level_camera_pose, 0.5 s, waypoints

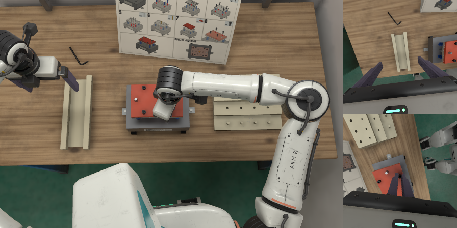R 1 935 251, 0 100 0, -42 0 -91, 12. L -353 866 305, 0 100 0, 100 0 2, 128. Base. Camera 1104, 1 97 25, 100 -1 0
R500734313500600500458500409012 L412717326500600500600500502128 B500500500

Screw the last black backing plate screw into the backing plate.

R500735313500600500458500409009
